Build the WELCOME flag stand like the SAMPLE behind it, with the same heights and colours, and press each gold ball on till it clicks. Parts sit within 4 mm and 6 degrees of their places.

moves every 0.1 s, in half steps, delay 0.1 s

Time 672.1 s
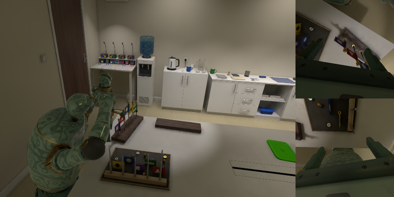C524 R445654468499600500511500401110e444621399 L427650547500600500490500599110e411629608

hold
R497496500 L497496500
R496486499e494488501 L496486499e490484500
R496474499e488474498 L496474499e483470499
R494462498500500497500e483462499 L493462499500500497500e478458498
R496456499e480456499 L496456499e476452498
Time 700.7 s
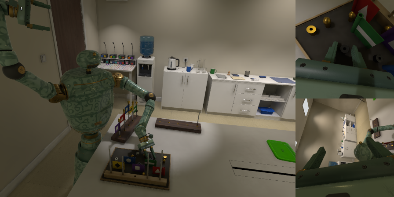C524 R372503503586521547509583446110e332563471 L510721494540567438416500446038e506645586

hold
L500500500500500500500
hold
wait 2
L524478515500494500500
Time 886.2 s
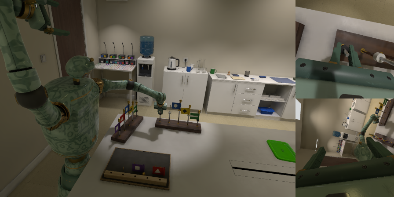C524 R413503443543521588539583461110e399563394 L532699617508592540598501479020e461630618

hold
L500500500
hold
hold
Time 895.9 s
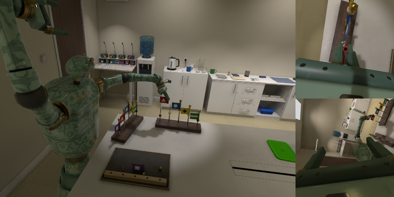C524 R412503443543521588539583461110e399563394 L548661612552585489479500402013e448618631

L534508487
L522504492
L508502499
L502506501
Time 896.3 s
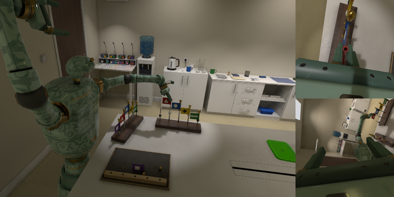C524 R413503443543521588539583461110e399563394 L553662610551585489479500402013e453619627

L500510500
L500510500
L498508499
hold
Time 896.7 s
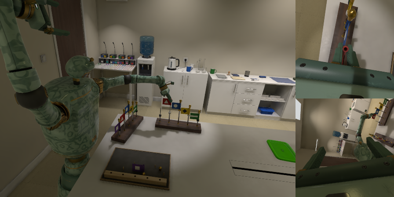C524 R413503443543521588539583461110e399563394 L554664610551585489479500402013e454620627

hold
L499498502
hold
L499518502
L499554502
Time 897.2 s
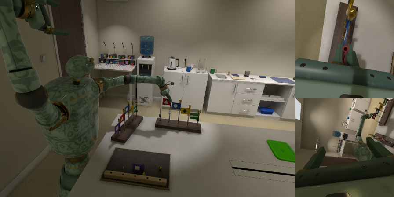C524 R412503443543521588539583461110e399563394 L554664610552585489479500402013e454620627

L502578501
L502578501
L500556500
L497526500
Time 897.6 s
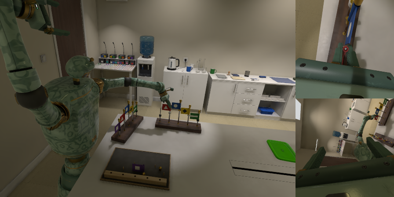C524 R413503443543522588539583461110e399563394 L554680610551585489479500402013e454625626

hold
hold
hold
L500500500500500500524
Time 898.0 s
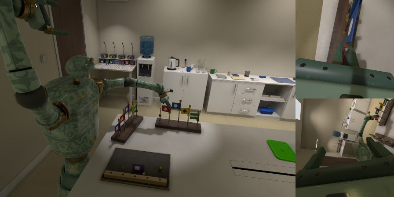C524 R412503443543521588539583461110e399563394 L554681610552585489479500402013e454626626

hold
hold
hold
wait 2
L498464499
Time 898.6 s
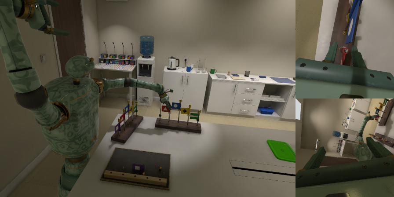C524 R412503443543521588539583461110e399563394 L554681610552585489479500402037e454626626

L500426497
L498402493500502500500e498462506
L496398486
L492394478500502500500
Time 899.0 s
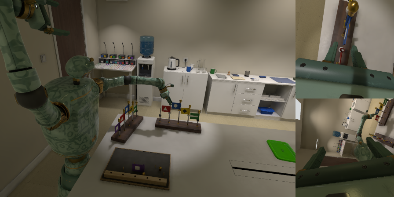C524 R412503443543521588539583461110e399563394 L553666609552585489478500402037e454622627

L491400467500504503500
L486414445500508503500
L481436422500510503500
L477474408500512503500
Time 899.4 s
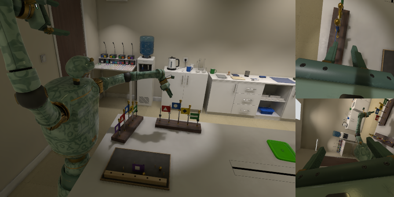C524 R412503443543521588539583461110e399563394 L551647600550585487474500403037e455615626

L475508402500514503500
L475538404500514503500e509506492
L478552407500512503500
L478558410500512503500
